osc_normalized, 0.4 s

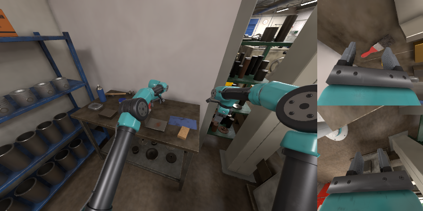R 659 -298 184, 2 9 -100, 94 -34 -1, 38. L 851 168 133, 16 -1 -99, -61 78 -11, 68. Camera 57 14 659, 81 13 -57, 16 -99 0

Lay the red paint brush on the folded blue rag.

[-0.001, -0.003, 0.001, 0.000, 0.000, 0.000, 0.18, 0.181, 0.298, -0.098, 0.118, -0.061, -0.413, -0.59]
